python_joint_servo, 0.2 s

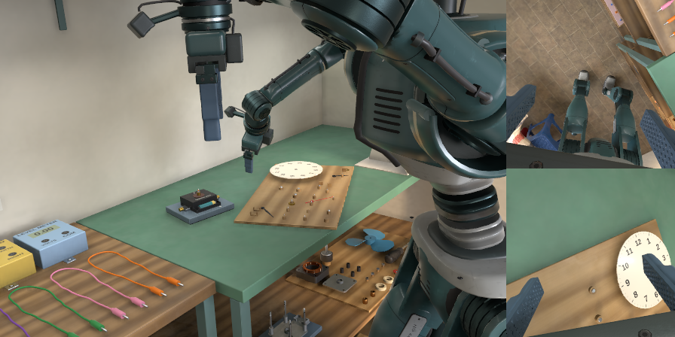R joints 11 96 -39 111 49 -77 55, 322 -592 135, 3 -60 -80, -38 -74 55, 104. L joints 126 38 -98 105 -59 97 -114, 392 141 410, 0 0 -100, 0 -100 0, 110. Torso joints 449. Base. Camera 352 837 571, -1 -95 -32, -100 3 -5
right.servo_j([0.186, 1.675, -0.683, 1.943, 0.849, -1.341, 0.969])
right.gripper.move(0.104)
left.servo_j([2.205, 0.668, -1.717, 1.831, -1.028, 1.689, -1.983])
left.gripper.move(0.110)
torso.move(0.449)
base.move(0.000, 0.000, 0.000)

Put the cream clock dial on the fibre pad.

right.servo_j([0.141, 1.832, -0.885, 2.075, 0.647, -1.278, 1.080])
left.servo_j([2.208, 0.667, -1.715, 1.828, -1.025, 1.692, -1.984])
torso.move(0.447)
